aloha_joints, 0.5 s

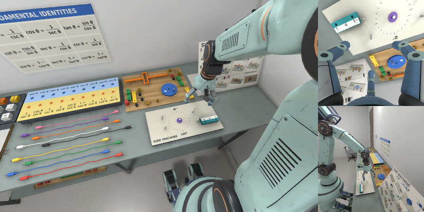R joints 12 4 120 3 43 -53, 370 -82 134, 5 -2 -100, 77 64 3, 108, tips 0 -63 146, 54 31 146, -53 31 147. Torso joints 199. Base. Camera 44 194 635, 53 -13 -84, -24 -97 0
[0.211, 0.069, 2.091, 0.046, 0.754, -0.931, 0.76, 0.000, -0.063, 0.146, 0.054, 0.031, 0.146, -0.053, 0.031, 0.147, 0.199, 0.000, 0.000, 0.000]

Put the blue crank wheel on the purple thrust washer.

[0.035, 0.349, 1.663, 0.002, 0.925, -0.385, 0.77, 0.000, -0.063, 0.146, 0.055, 0.032, 0.146, -0.054, 0.031, 0.147, 0.199, 0.000, 0.000, 0.000]
